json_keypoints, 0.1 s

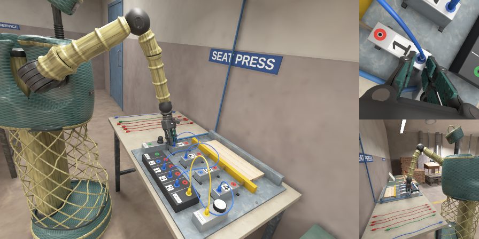R 721 -66 82, 28 -25 -93, -69 -72 -2, 24. Base. Camera 688 -1067 649, 6 92 -38, 99 -1 12
{"arm": {"points": [687.3, -35.7, 193.6, 736.4, -49.9, 82.8, 705.8, -81.7, 82.1]}, "base": [0.0, 0.0, 0.000]}

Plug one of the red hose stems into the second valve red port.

{"arm": {"points": [687.5, -34.5, 222.0, 736.8, -50.1, 111.5, 706.3, -81.9, 111.2]}}
